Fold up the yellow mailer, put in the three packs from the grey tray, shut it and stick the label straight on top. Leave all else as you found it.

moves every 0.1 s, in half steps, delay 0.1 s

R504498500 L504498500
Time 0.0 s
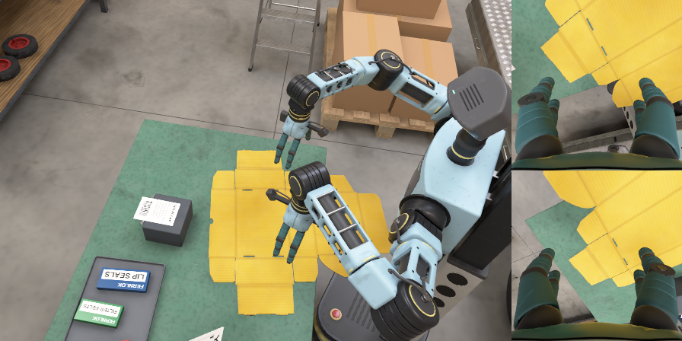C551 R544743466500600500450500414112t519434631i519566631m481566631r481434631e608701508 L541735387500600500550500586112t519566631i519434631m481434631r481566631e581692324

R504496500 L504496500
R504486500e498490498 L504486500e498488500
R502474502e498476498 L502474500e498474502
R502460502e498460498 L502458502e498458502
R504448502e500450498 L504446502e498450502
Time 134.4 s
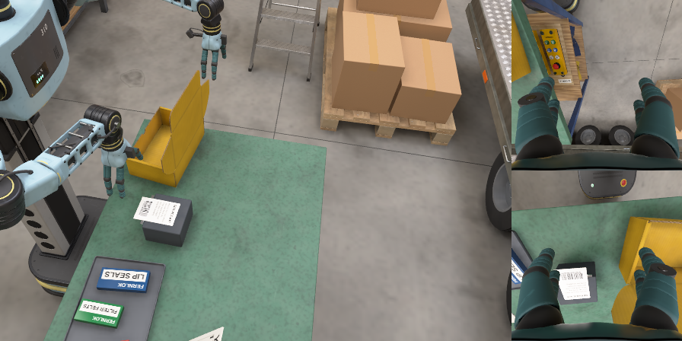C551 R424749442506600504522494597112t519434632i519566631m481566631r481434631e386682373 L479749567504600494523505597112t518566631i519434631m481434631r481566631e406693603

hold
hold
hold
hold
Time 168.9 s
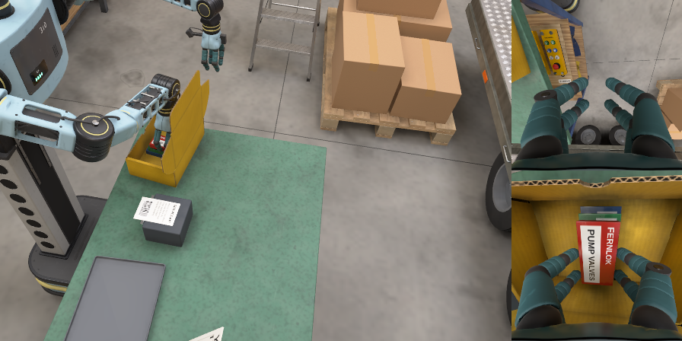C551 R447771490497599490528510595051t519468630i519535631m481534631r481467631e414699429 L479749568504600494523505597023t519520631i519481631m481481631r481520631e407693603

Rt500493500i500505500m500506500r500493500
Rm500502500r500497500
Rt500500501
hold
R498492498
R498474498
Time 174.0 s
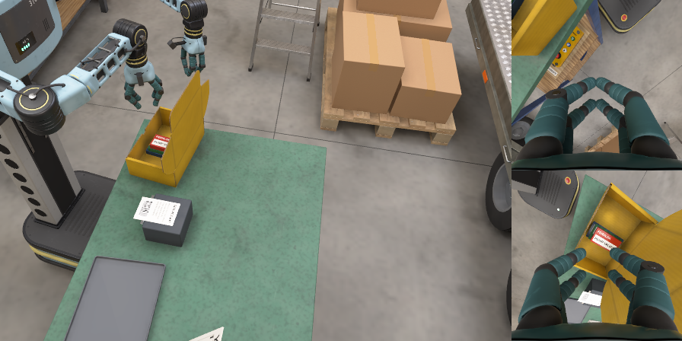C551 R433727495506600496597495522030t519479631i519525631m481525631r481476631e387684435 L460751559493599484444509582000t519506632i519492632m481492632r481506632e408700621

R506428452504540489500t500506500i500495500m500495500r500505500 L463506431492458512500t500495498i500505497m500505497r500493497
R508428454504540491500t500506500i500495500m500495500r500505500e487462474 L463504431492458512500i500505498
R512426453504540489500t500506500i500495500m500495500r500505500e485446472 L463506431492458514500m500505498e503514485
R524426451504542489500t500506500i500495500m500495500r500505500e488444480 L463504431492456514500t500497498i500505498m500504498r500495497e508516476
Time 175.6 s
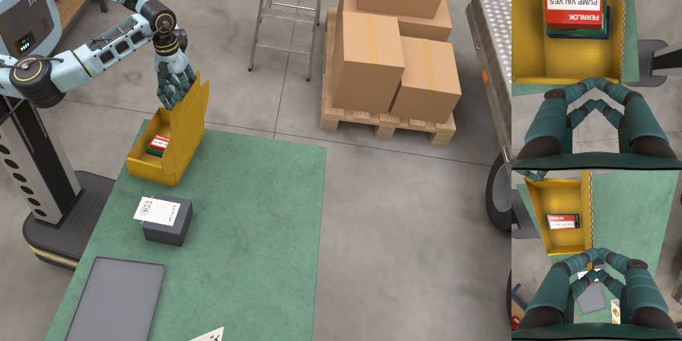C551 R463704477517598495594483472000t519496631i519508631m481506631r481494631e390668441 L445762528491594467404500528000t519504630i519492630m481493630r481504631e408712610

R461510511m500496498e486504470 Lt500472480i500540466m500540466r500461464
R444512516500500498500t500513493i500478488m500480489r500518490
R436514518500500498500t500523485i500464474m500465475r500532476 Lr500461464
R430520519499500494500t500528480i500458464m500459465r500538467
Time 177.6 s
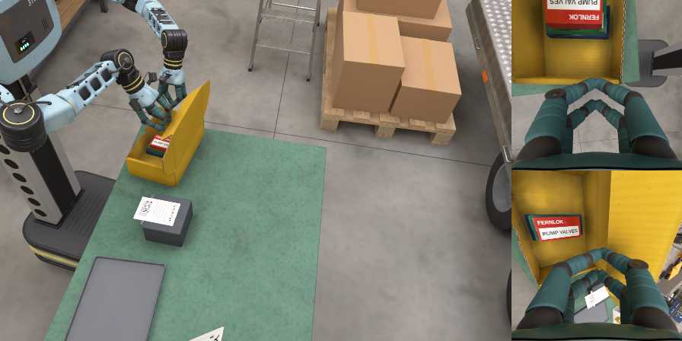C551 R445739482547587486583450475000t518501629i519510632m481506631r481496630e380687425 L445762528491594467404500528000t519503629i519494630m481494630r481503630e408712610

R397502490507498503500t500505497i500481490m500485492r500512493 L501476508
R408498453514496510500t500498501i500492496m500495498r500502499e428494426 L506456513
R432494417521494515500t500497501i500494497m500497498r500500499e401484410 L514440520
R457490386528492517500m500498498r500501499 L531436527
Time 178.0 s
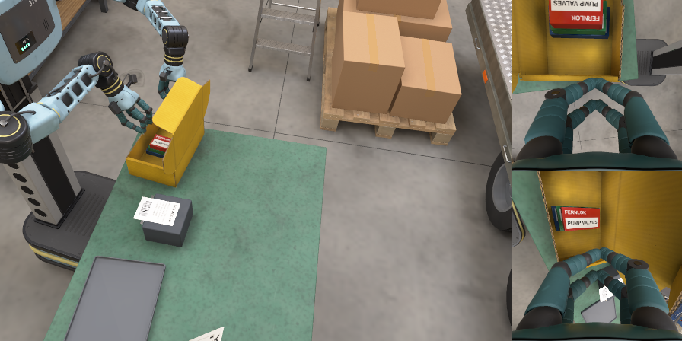C551 R431739478546588491585453474000t518499629i519510632m481507631r481494630e373689417 L446758529490594467404500528000t519502629i519493630m481494630r481503630e409711611

R473488373530492521500t500499500 L548438532
R480490367530492521500i500495497 L566448539
R488490368530492521500m500497499 L577456543
R503492371530492521500 L581460544t500476483i500537470m500537470r500463468
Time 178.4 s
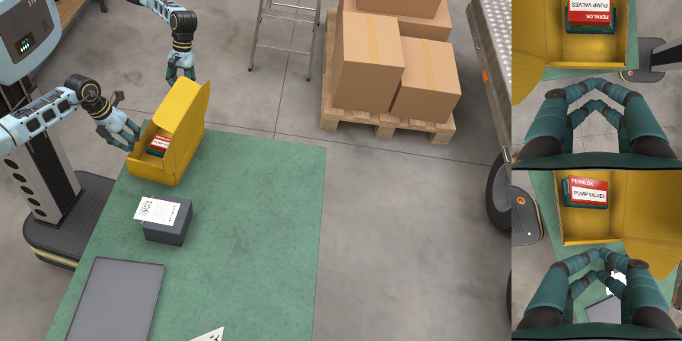C551 R426738458535593508591468472000t518497629i519510632m481507630r481494630e353685403 L454749535490594467404500529000t519502629i519493630m481494630r481503630e411707612

R524496376529494523500 L583462544500500498500t500481488i500530479m500530479r500470477
R553502389527496526500 L581464542t500487492i500522486m500522486r500478485
R576508403523498526500 L582466536t500493496i500513493m500513493r500487492
R589508427518498523500e596504538 L574474517t500500499i500503498m500503498r500496497
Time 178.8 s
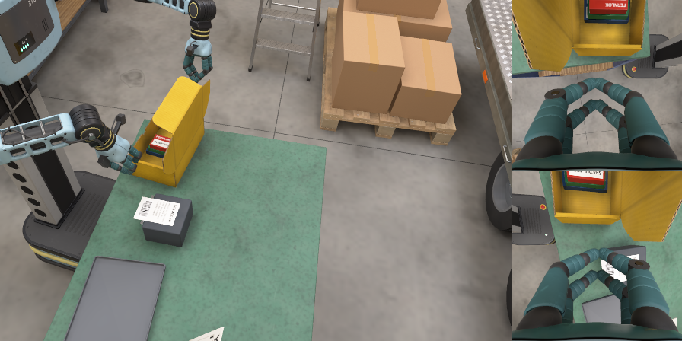C551 R431738438522594525595486471000t518497629i519510631m481507630r481494630e345684400 L468742542490594467404500529000t519503630i519493630m481493630r481504630e415703610

R588508448514498520500 L566480494500500498500t500501500i500500499m500500499r500499499
R578504480 L550490475t500501500m500500499r500499499
R562502505m500496499 L535494467
R539500515 L518498474
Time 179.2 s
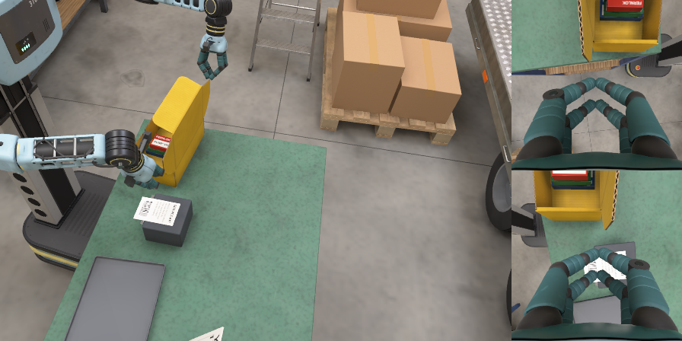C551 R445739430511594533596499472000t518497629i519510631m481507630r481494630e360685407 L479739541490594467404500529000t519506630i519491630m481491630r481505630e420700602

L506498487t500489494i500517491m500518490r500483489
R503498506 Lt500479485i500531477m500532476r500469475
Rr500503499 Lt500503502i500497502m500497502r500504502
Lt500505503i500495503m500495503r500506503
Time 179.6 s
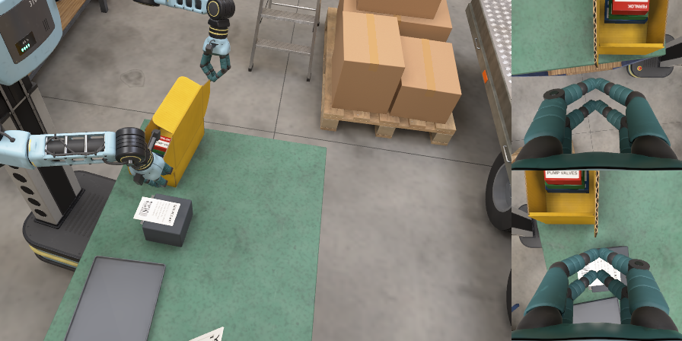C551 R449739431511594533596499472000t518497629i519510631m481507631r481494630e366685410 L481739539491594467404501529000t519503628i519494628m481493629r481503629e422699598

Lt500505502m500495502
Lt500502501i500499501m500499501r500502501
Lt500499500i500501500m500501500
R499498504 Li500503500m500502500r500502500
Lt500498500i500503500m500503500
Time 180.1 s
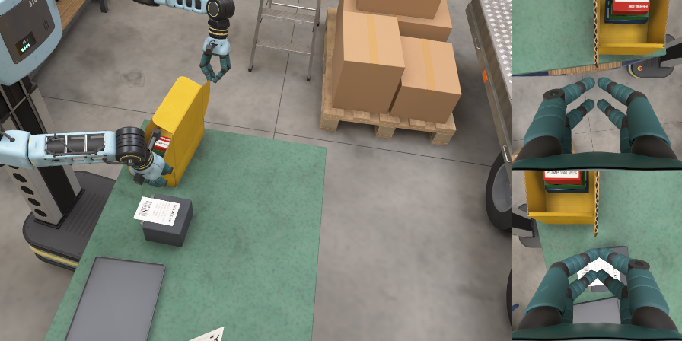C551 R449739431511594532596498472000t518497629i519510631m481507631r481493630e366685410 L481739539491594467404501529002t519508631i519490631m481489631r481508631e422699598

Lt500498500i500503500m500503500r500501500
Li500503500m500503500
Rt500499500 Lt500490495i500516492m500515492r500483492
Lt500479487i500531478m500530479r500467479
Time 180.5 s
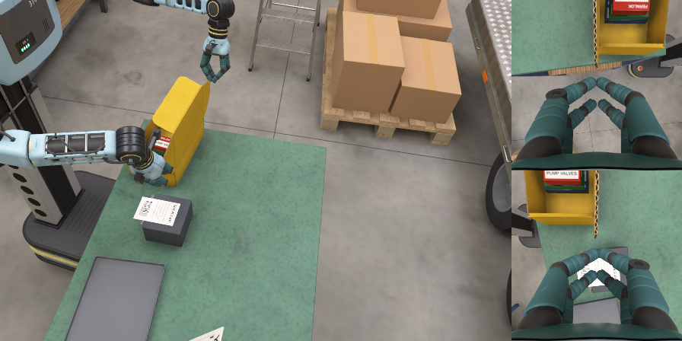C551 R449739432511594532596498472000t518497629i519510631m481507631r481493630e366685410 L481739539491594467404501529000t519506631i519492631m481493631r481510631e422699598

Lt500476484i500535473m500532475r500465474
R499500504500500502500t500501500 L497498496t500483489i500526481m500524483r500474482
R500500510 L496498491500500502500t500490494i500517489m500515491r500483490
R502500514503502504500 L495498485t500497498i500508495m500505496r500493496
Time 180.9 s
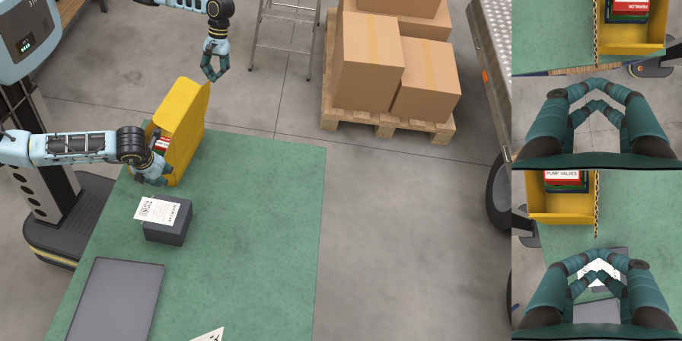C551 R449739432511594532596499472000t518496629i519509631m481507631r481493630e366685410 L481739538491594467404501529000t519504629i519494630m481496629r481506630e422699598

R503498516 L495500483501500504500t500502500i500500499m500498499r500501499
R503498516 L495500485
R503498518500500502500 L493500485t500501500m500499500
R497500517498500498500 L488498488499500496500
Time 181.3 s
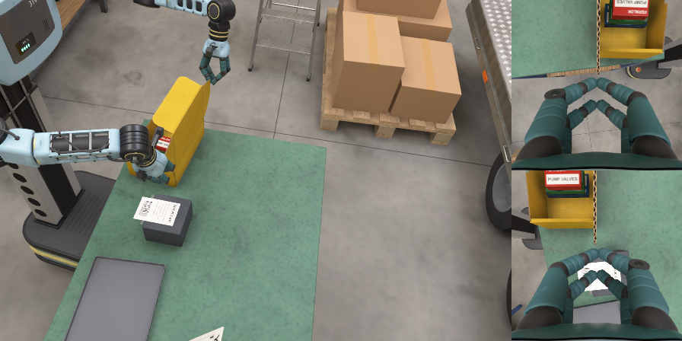C551 R450739434510594533596501471000t518496630i519509631m481507631r481493630e368685411 L481739536489594467404499529000t519507630i519493630m481493629r481507629e422699595

R484500515496500491500 L479498496498500490500t500489494i500517490m500516491r500483491
R471500517497500484500 L468500502496500487500t500479486i500531477m500530478r500469478
R463498519499500486500 L458498505494502489500t500477484i500532473m500534473r500466473
R460498524504498487500t500505498i500489495m500489495r500511496 L452498503490502492500t500482490i500526482m500527482r500473481e476512547
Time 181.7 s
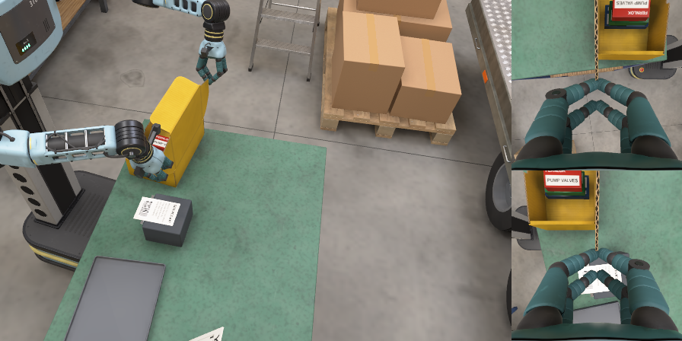C551 R448740437514594532595495471000t518496629i519509631m481507631r481493630e365685409 L478739535494594466404504528000t519504628i519497628m481495628r481504628e421701598

R459500530506498491500t501518490i500473483m500473482r500526483 L449500497489502496500t500484492i500524485m500525485r500476484
R461500542510498490500t501527481i500462468m500461467r500538468 L445502490486502499500t500481489i500528481m500529481r500472480
R463500551512498490500t501527481i500461467m500461466r500538467 L440502480482502499500t500477486i500532476m500532476r500468476
R468502557514498489500 L442502472480502500500t500474483i500535471m500535471r500465471
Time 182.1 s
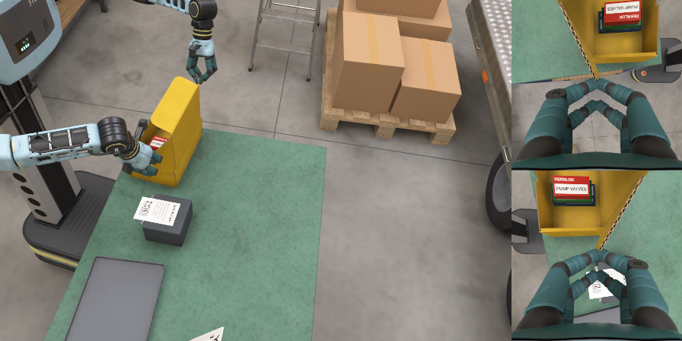C551 R441740442520592535595490471000t518499628i519506629m481505630r481496629e356686405 L470739534497592460405509529000t518505629i519496628m481495628r481505628e416703607

R476502559516498489500 L447502465480502500500t500473482i500537469m500537469r500463469
R489502561517498491500t501521486i500466474m500466474r500532475 L457502455482502501500
R501502563517498491500t501515491i500472482m500473482r500525483 L466502447482502503500t501473482i500536469
R511502561517496493500t500512494i500476487m500478487r500520488 L475504441483504505500t501474483i500535471m500536471r500463471
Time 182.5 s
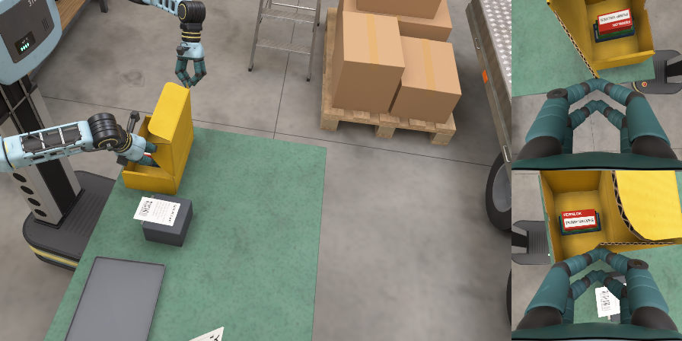C551 R438740451525587542595487471000t518500628i519507630m481505630r481496629e352688403 L462740528497587451405513528000t518504629i519497628m481496628r481505629e412706611

R516504556519496494500t500515492i500472483m500474483r500525485e523512512 L482502442483504505500t500473482i500536469m500537470r500463469
R517502548517498495500t500518489i500467478m500470479r500528481 L487502450485502505500t500473482m500536470r500463469
R514502534t500521486i500464473m500466475r500532476 L491502463489500504500t500474483i500535471m500535472r500464471
R503498508502500502500t500524484i500461469m500463471r500535472 L498498490498500502500t500475484i500533474m500533474r500466474
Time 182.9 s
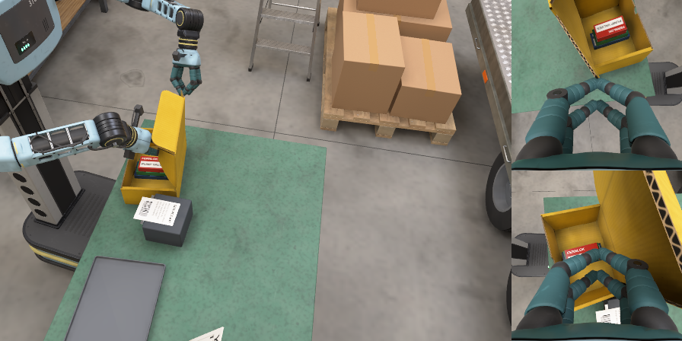C551 R441740461527581551595487471000t518499629i519508631m481505630r481496629e354690404 L459740519494582443405513529000t518504629i519498628m481496629r481505629e412709607

R491494473491500508500t500526481i500458464m500461466r500538467 L507494525511500502500t500479488i500528480m500530480r500470479
R487490439482502513500t500521486i500464472m500467474r500532475 L522490555522498500500t500482489i500525483m500526483r500473482
R491490418475502517500t501515491i500471481m500474482r500524483 L537490571532496498500t500482490i500524484m500525484r500474484
R501492413473502517500t501508495i500480488m500483489r500516490 L550492574532496498500i500526483m500526483r500473483
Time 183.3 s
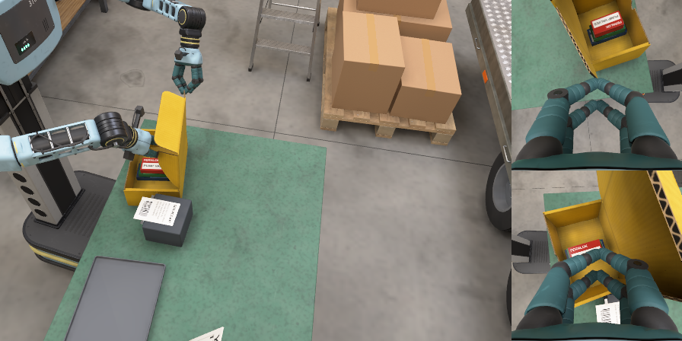C551 R440740456524585547595490471000t518499629i519508631m481505630r481496629e355689405 L461740523493585448405510529000t518505630i519497629m481495629r481505629e413709607

R508494411475502517500t500502498i500489494m500492495r500507496 L557496571528498499500t501480489i500527482m500527482r500472482
R510496429482502511500t500497500i500498498m500500499r500499499 L549496556520498500500t501479487i500528480m500528481r500471480
R506498456489502508500m500500499 L531498535i500529479m500529480r500470479
R500498480t500499500r500499499 Lt500478486i500530478m500530479r500469478
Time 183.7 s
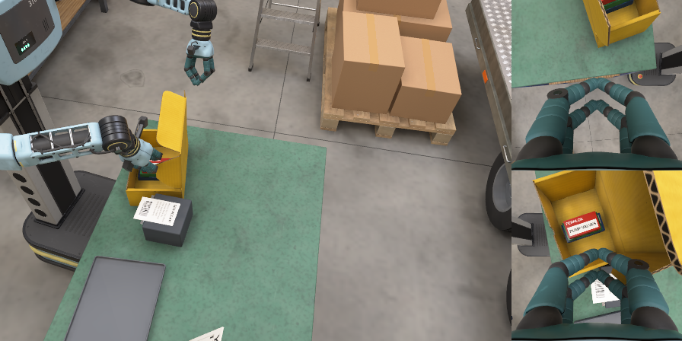C551 R442739442517592536596494471000t518496629i519509631m481507630r481494629e357686405 L470739534494592461404506529000t519505630i519496630m481495629r481505630e416704606

R497498494 Lt500480488i500527481m500527482r500472481
Rr500501500 Lt500486492i500519488m500519489r500481488
Rt500497501i500501501m500502501r500497502 Lt500493496i500510494m500509495r500490494
Ri500500501 Lt500500499i500500499m500499499r500500499
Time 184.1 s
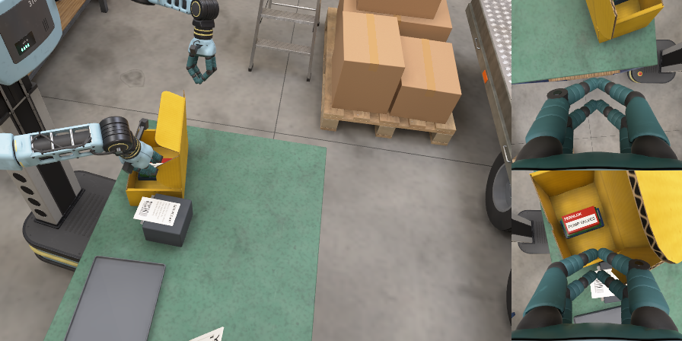C551 R442739441516592535595495471000t518495629i519509630m481507630r481492629e358686405 L470739535494592462404505529000t518506630i519495630m481495629r481505630e417703605

Rt500498501m500501501r500499501 Li500500499r500500499
Ri500498500m500499501r500501501 Lt500500499i500500499
Rt500501501i500497500 L498500500m500501500
Rm500497500r500503500 Lt500499500
Rt500498500i500500499m500500499r500500499 Lt500494497i500509496m500509496r500491496
Rt500511494i500482490m500482490r500518490 Lt500482490i500524484m500525484r500476484
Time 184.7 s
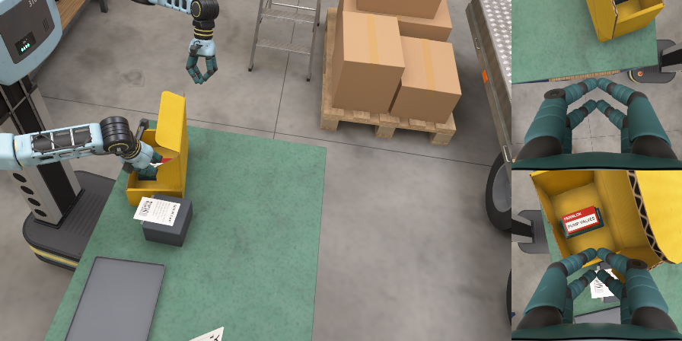C551 R442739441516593535595495471000t518493631i519507631m481507631r481492631e358686405 L471739535494592462404505529000t518507630i519494629m481493630r481507629e417703605

Rt500522486i500467476m500468477r500533477 Lt500479487i500529479m500529479r500471479
Rt500524484i500465473m500465473r500535473 Lt500487492i500520487m500520487r500480487
R494498501t500517490i500473482m500473482r500527482 L499498504t500493496i500510494m500510494r500490494
R478498500t500510494i500482489m500482489r500518489 L499498516502500502500t500501500i500500499m500500499r500499499
R457500496t500503498i500491495m500491495r500509495 L500498533505500503500t500502501i500497501m500497501r500502501
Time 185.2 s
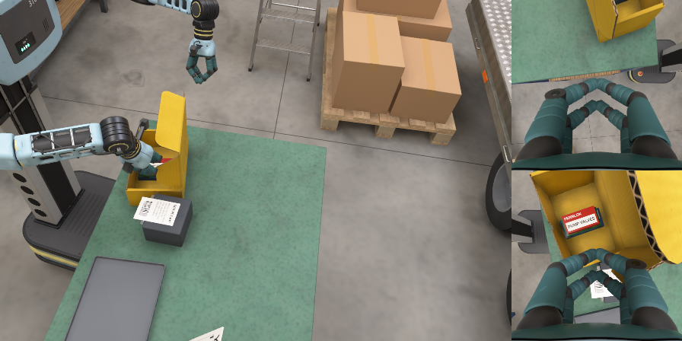C551 R442739441516593535595495471000t518495629i519504630m481504629r481495629e358686405 L471739535494592462404505529000t518506629i519495628m481495628r481505628e417703605

R441500478498500502500t500498501i500501500m500501500r500500499 L501500553505500505500r500502501
R438500458499498506500t500498500r500500499 L501500563507500505500
R453500439498498511500m500500499r500500499e471488487 L502500567507500507500t500489494i500516491m500517491r500484491
R472500434498498513500 L503500560t500478486i500531477m500531477r500469477
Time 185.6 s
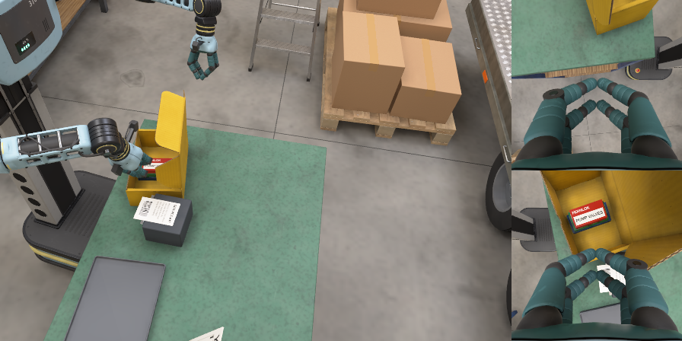C551 R434739438515593534595495471000t518492630i519506630m481506630r481493630e351685402 L471739542492593465404503529000t518508630i519493629m481492629r481507629e416702608

R489500451498500511500t500511495i500484490m500483490r500517491 L502500542505500505500t500476484i500533473m500533473r500467473
Rt500521487i500470476m500469477r500531477 Lt500483490i500525482m500525482r500475482
Rt500523484i500467472m500467472r500533472 Lt500489494i500517489m500517489r500483489
Rt500516490i500475481m500475481r500526481 Lt500496498i500508496m500508496r500492496
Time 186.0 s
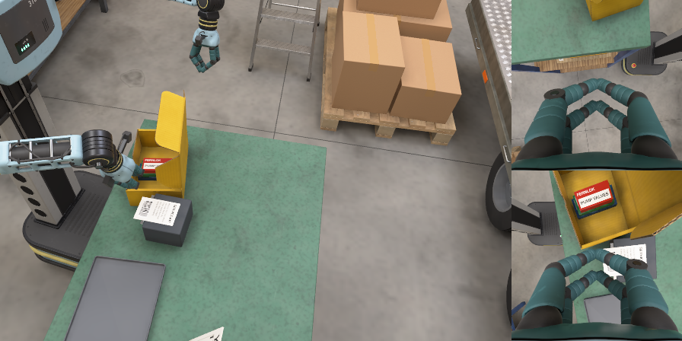C551 R431740429509594533596501471000t518494628i519504628m481505628r481494628e349684401 L472739550489594467404499529000t518505628i519496627m481495628r481505628e415701611

Rt500510495i500484489m500483489r500517489 Lt500502501i500498500m500498500r500502500
Rt500503498i500493495m500492495r500508495 Lt500503501i500496501m500496501r500504501
Rt500497501i500502500m500501500r500498500 Lt500503501i500497501
Rt500495502i500504502m500504501r500496501 Lt500496498i500507496m500507496r500493496
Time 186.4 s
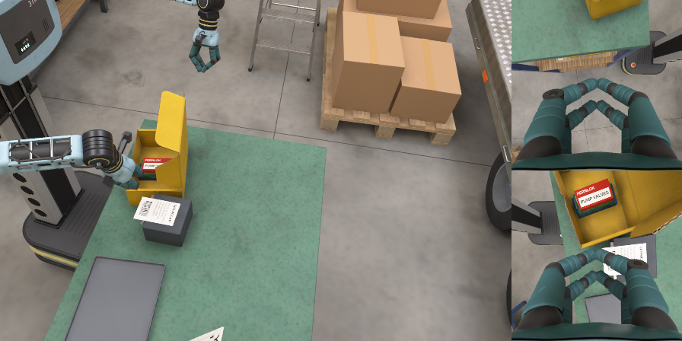C551 R431739429509594533596501471000t518493628i519504628m481505628r481494628e349684401 L471739550489594468404499529000t518508629i519493628m481492628r481507628e415701611

Rm500503501 Lt500483490i500524484m500525484r500476484
Rt500504498i500494497m500495497r500506497 Lt500474482i500535470m500535470r500465470
Rt500518491i500476484m500477485r500524485 Lt500481487i500527479m500527479r500473479
Rt500527483i500464470m500465471r500536471 Lt500487493i500519488m500519487r500481487
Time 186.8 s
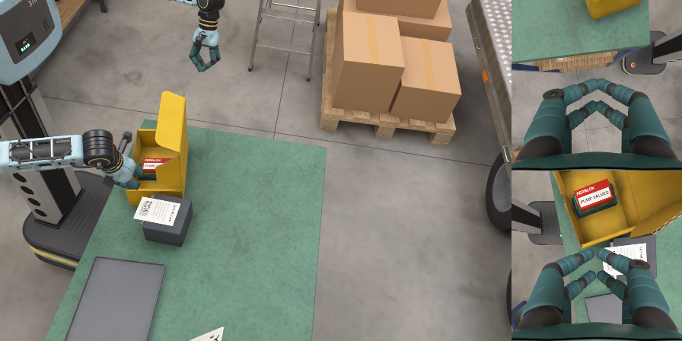C551 R431740429509594533596501471000t518490629i519506629m481507628r481492628e349684401 L472739550489594468404499529000t518506627i519496626m481495626r481505627e415701611

Rt500522486i500469475m500469475r500531475 Lt500494497i500510494m500510494r500489494
Rt501516491i500477483m500476483r500523484 Lt500500501i500501499m500501499r500498499
Rt501509495i500485490m500484490r500515491 Lt500504502i500494503m500494502r500506502
Rt500503498i500494496m500493496r500506496 Lt500504502
Rt500497501i500503501m500503501r500497501 Lr500504502
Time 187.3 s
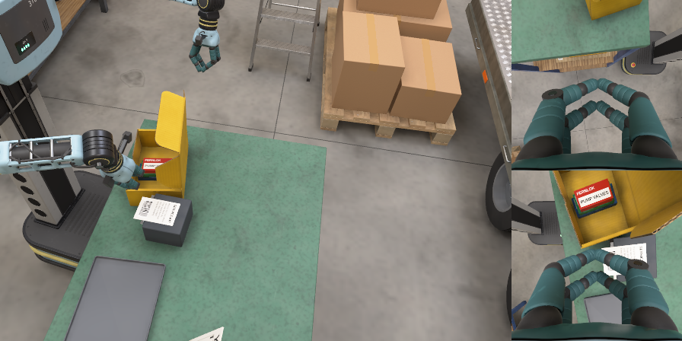C551 R431740429509594533596501471000t519493628i519504627m481505627r481495627e349684401 L472739550489594468404499529000t518508629i519494627m481493627r481507627e415701611

Rt500496502i500505502m500504502r500495502 Lt500490495i500513493m500514493r500486493
Lt500478487i500530479m500530480r500470480
Rt500503499i500496498m500495498r500504498 Lt500474482i500535470m500536471r500464470
Rt500516491i500477486m500477486r500523486 Lt500481488i500527479m500528480r500472479
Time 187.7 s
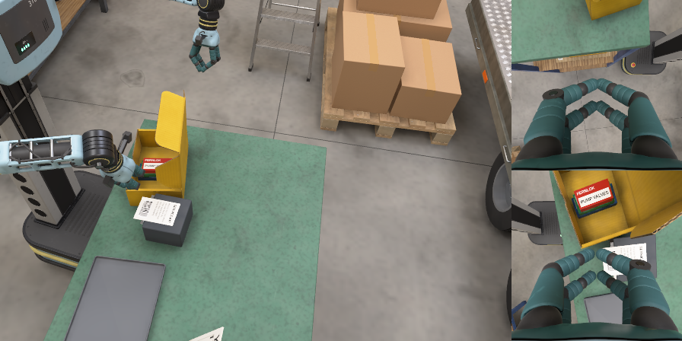C551 R431739429509594533596501471002t519489629i519507628m481508629r481491629e349684401 L472739550489594468404499529000t518506628i519496626m481495626r481505626e415701611

Rt500526483i500465472m500465472r500536472 Lt500487492i500519487m500520487r500479486
Rt500523485 Lt500493496i500511493m500512493r500487493
Rt500517490i500476482m500475481r500525482 Lt500499500i500502499m500503499r500496499
Rt500511495i500484490m500483489r500517490 Lt500504503i500494503m500495503r500505503
Rt500504498i500492496m500491495r500508496
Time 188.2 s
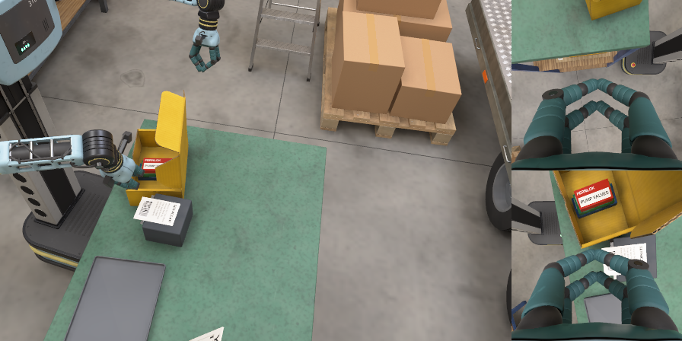C551 R431739429509594533596501471000t519493627i519503626m481504627r481495627e349684401 L472739550489594468404499529000t518507628i519495626m481494627r481506627e415701611

Rt500498502i500502501m500501501r500499501
Rt500496502i500505502m500504502r500495502 Lt500490495i500513493m500513493r500486492
Rm500504502 Lt500478486i500530479m500530479r500470478
Rt500503499i500496499m500497498r500503498 Lt500474481i500535470m500535470r500465469
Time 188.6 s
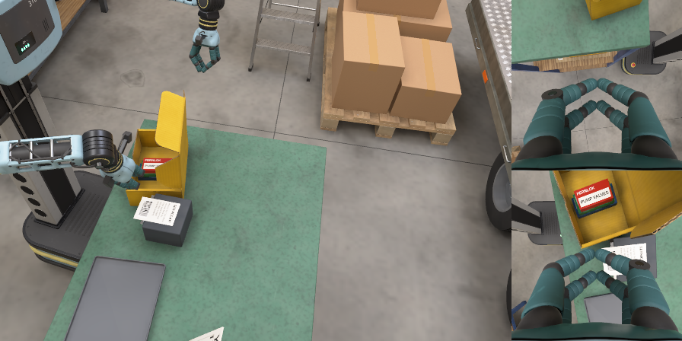C551 R431740429509594533596501471000t519490629i519506628m481507629r481491628e349684401 L472739550489594468404499529000t518506628i519495627m481494627r481505627e415701611

Rt500516492i500478487m500478486r500522487 Lt500481487i500528479m500528478r500472478
Rt500526483i500466472m500465471r500535472 Lt501487492i500520487m500520486r500480486
Rm500468473 Lt501493496i500511493m500512493r500488493
Rt500517489i500476482m500476482r500524482 Lt500499500i500502499m500503499r500497499
Rt500511494i500484489m500484489r500516489 Lt500505502i500494503m500494502r500506502 B500495503
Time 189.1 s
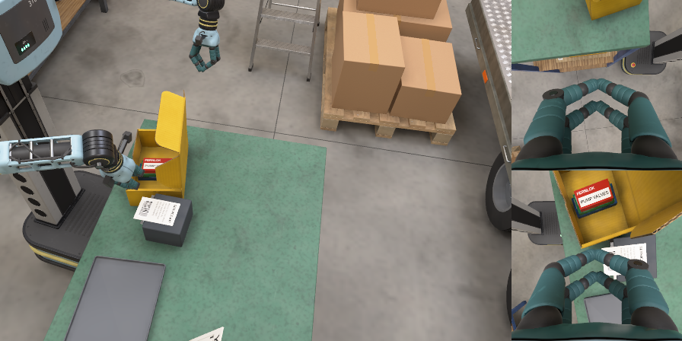C551 R431739429509594533596501471000t519493628i519503626m481504627r481495626e349684401 L472739550489594468404499529000t519506628i519496626m481495627r481505627e415701611

Rt500504498i500493496m500492496r500508496 Lt500504502m500495502r500505502 B500486510
Rt500498501i500502501m500502501r500498501 Li500496502 B500473520
Rt500496502i500505502m500505502r500495502 Lt500491496i500512494m500512494r500488494 B499461528
Ri500505502m500504502r500496502 Lt500479488i500529481m500529481r500471481 B500451535
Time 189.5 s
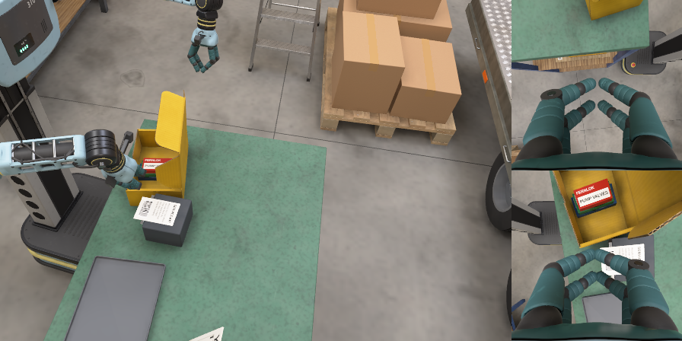C551 R432739428508594533597501474000t519492628i519504627m481506627r481493627e351684397 L470740550490594467403499526003t519510630i519491628m481490628r481510629e411701608

Rt500501500i500499500m500497500r500503500 Lt500473482i500536470m500536470r500464470 B500444541
Rt500514492i500481488m500479488r500522488 Lt500479487i500529478m500529478r500471478 B501439545
Rt500525484i500467474m500465473r500535474 Lt500485492i500521486m500521486r500479486 B500436546
Rt500523484i500468473m500467472r500533472 Lt500491495i500513492m500513492r500487492 B501436546
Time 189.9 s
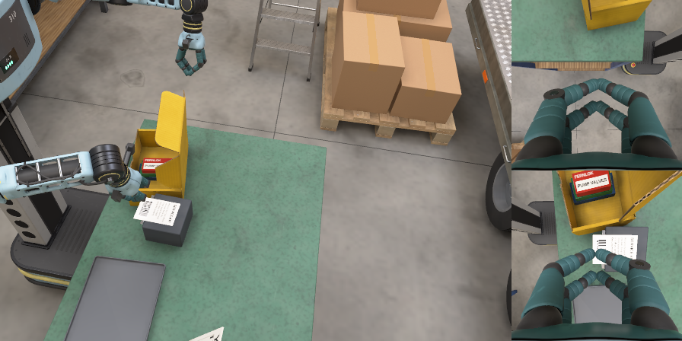C551 R436739418505594534599501485000t519492628i519504627m481505628r481494628e359684379 L460739543494594466401499515000t519506628i519497626m481495626r481505626e396701596

Rt500516490i500476482m500474480r500526481 Lt500497499i500504498m500504498r500496498 B500439544
Rt500510494i500484489m500482488r500518488 Lt500504502i500495503m500495503r500505503 B500445540
Rt500504498i500492495m500490494r500509494 Li500495502 B500453534
Rt500498502i500502501m500499500r500499500 B500463527
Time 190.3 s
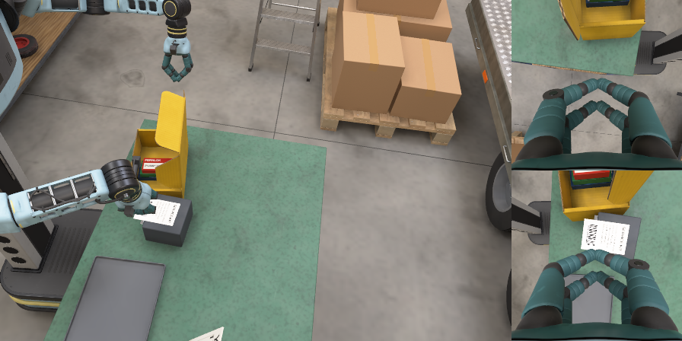C551 R442740408500594534600501497000t519493627i519503626m481505627r481495627e371684360 L450739535498594466400499503000t519508629i519494627m481493627r481507627e380701580

R499498506t500495503i500506503m500504502r500496502 Lt500491496i500511494m500512494r500488494 B500474519
Rt500496502m500504502r500496502 Lt500479488i500528481m500528480r500471480 B500487510
Rt500506497i500492496m500493495r500508495 Lt500474481i500535470m500535469r500465469
Rt500520489i500474483m500475482r500526483 Lt500479486i500529477m500529476r500471476
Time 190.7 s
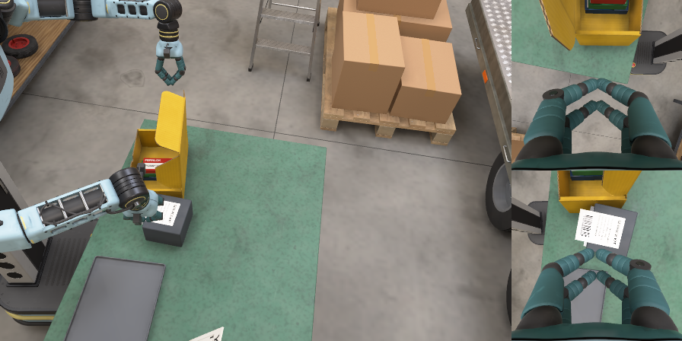C551 R446740403498594534600501503003t519488630i519507628m481508629r481491629e378684352 L446739532500594466400499497000t519506628i519495626m481495627r481505627e373701572

Rt500528482i500464470m500465469r500535470 Lt500486491i500521485m500521485r500478484
Rt500521487i500471477m500472477r500529477 Lt500492496i500513492m500513492r500486492
Rt500515491i500479485m500479485r500521485 Lt500498499i500504498m500504498r500495497
Rt500509495i500487492m500487492r500513492 Lt500504502i500495503m500495502r500505502
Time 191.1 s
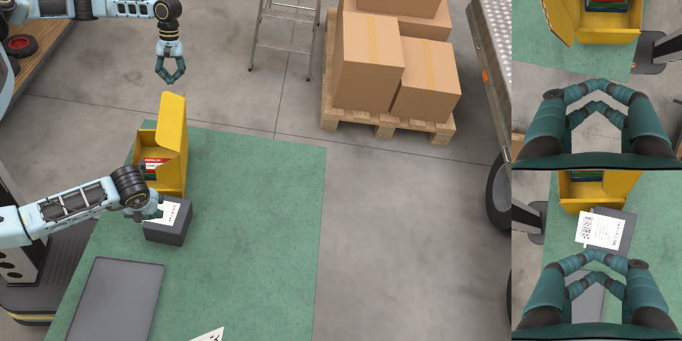C551 R446739405498594534600501503000t519493628i519502626m481504626r481495626e378684352 L446740533500594466400499497000t519506628i519496626m481495627r481505627e373701572

Rt500503499i500496498m500496498r500504498 Lt500504502i500494503m500495502r500506502
Rt500496502i500505503m500504503r500496503
Rt500496502i500506503m500504503r500495503 Lt500493497i500509495m500510495r500490495
Ri500505502 Lt500480489i500527482m500527483r500473483
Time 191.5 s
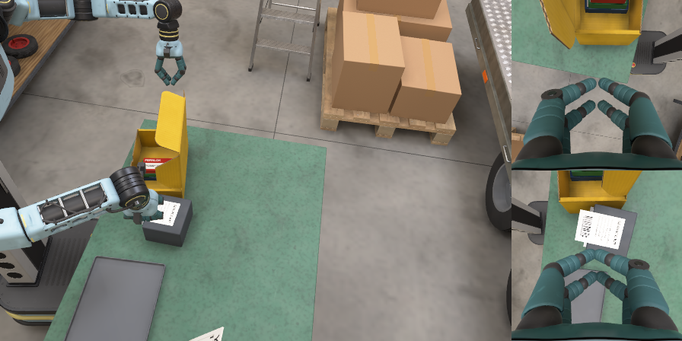C551 R446740404498594534600501503000t519491629i519504627m481506627r481493627e378684352 L446739532500594466400499497003t519510630i519491628m481490628r481510629e373701572

Rt500507497i500491495m500490495r500510495 Lt500472481i500537469m500537470r500463470
Rt500520489i500473482m500473482r500528482 Lt500479486i500530477m500530477r500470477
Rt500527482i500464469m500464469r500536469 Lt500485491i500522485m500522485r500478485
Rt500521487i500471478m500471477r500529477 Lt500491495i500513492m500514492r500486492
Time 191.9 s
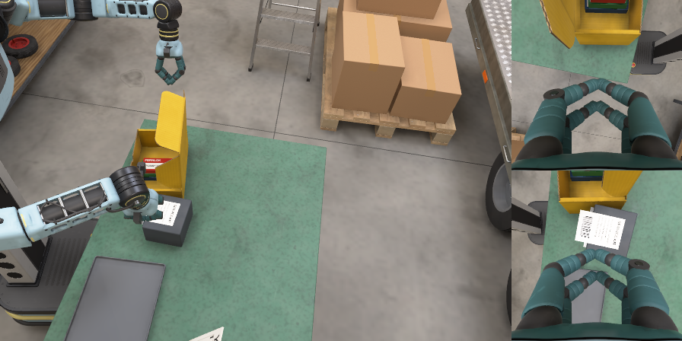C551 R446740404498594534600501503000t519493628i519503626m481505627r481494627e378684352 L446739532500594466400499497000t519506628i519497626m481495626r481505627e373701572

Rt500515492i500479486m500479485r500521485 Lt500497499i500505498m500505498r500495498
Rt500508496i500488493m500487492r500513492 Lt500503502i500495502m500495502r500504502
Rt500502499i500496498m500496497r500504497 Lt500504502i500494502m500495502r500505502
Rt500496502i500506502m500505502r500495502 Li500496502
Rt500496502 Lt500492496i500511495m500511494r500489494
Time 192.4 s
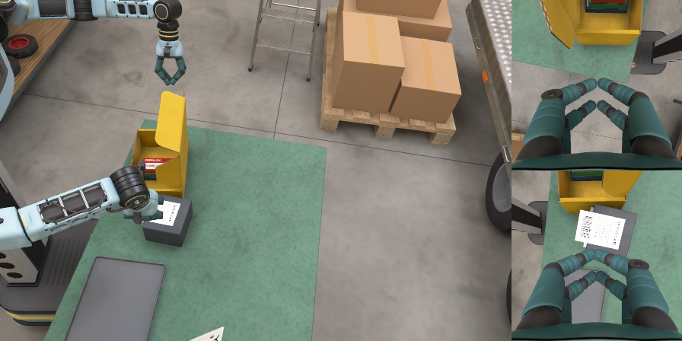C551 R446740404498594534600501503000t519492628i519503626m481505627r481494627e378684352 L446739532500594466400499497000t519509630i519493627m481492628r481508628e373701572

Ri500504502 Lt500479488i500528482m500528482r500471481
Rt500512494i500484491m500483491r500517491 Lt500474481i500535470m500535470r500464470
Rt500524486i500468477m500468477r500532477 Lt500481488i500526480m500526480r500473480
Rt500525483i500466471m500466470r500535471 Lt500487493i500518488m500519488r500481488
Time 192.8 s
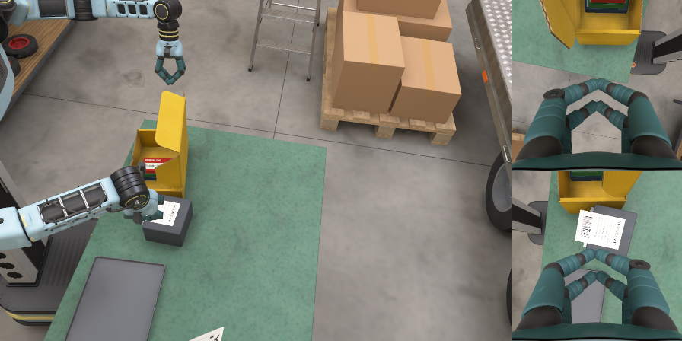C551 R446740404498594534600501503000t519493628i519503626m481505627r481494627e378684352 L446739532500594466400499497000t519505627i519496626m481495626r481505627e373701572

Rt500519488i500474480m500473479r500527479 Lt500494497i500510494m500510494r500490494
Rt500513493i500482488m500480487r500520487 Lt500500501i500501500m500501500r500499500
R507498509t500507497i500490494m500489493r500511493 L504498499t500504502i500494502m500494502r500505502
R519498519t500501500i500499499m500498499r500502499 L513498496i500495502m500495502r500505502
R536498534t500495502i500506502m500505502r500495502 L523498493500500498500t500501500i500498501m500498501r500502501
R548498543i500506502 L529500492t500487493i500518490m500518490r500482490
